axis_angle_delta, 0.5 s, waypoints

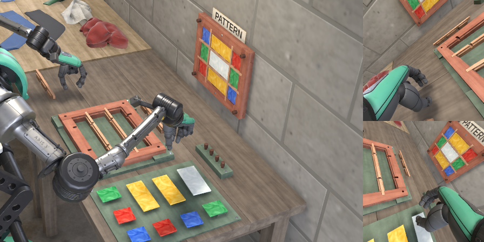R 536 -237 117, 0 1 -100, 76 65 1, 26, tips 15 26 124, 24 67 125, 7 67 125, -10 41 66, -21 39 59. L 402 253 70, 1 0 -100, -100 -2 -1, 33, tips 15 -22 125, 24 -71 126, 6 -71 126, -10 -40 66, -21 -39 59. Base. Camera -173 -1449 1159, 43 71 -57, 88 -48 7

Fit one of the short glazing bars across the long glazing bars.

right position: 0.0 0.0 0.0; rotation: -0.84 0.06 -0.54 0.1; gripper: 2.5; thumb: 0.0 0.0 0.0; index: 0.0 -0.1 0.0; middle: 0.0 -0.1 0.0; ring: 0.0 0.0 0.0; little: 0.0 0.0 0.0
left position: -5.1 12.3 -1.4; rotation: 0.06 0.76 -0.65 0.9; gripper: 3.5; thumb: 0.0 0.0 0.0; index: 0.0 0.0 0.0; middle: 0.0 0.0 -0.1; ring: 0.0 0.0 0.0; little: 0.1 0.0 0.0
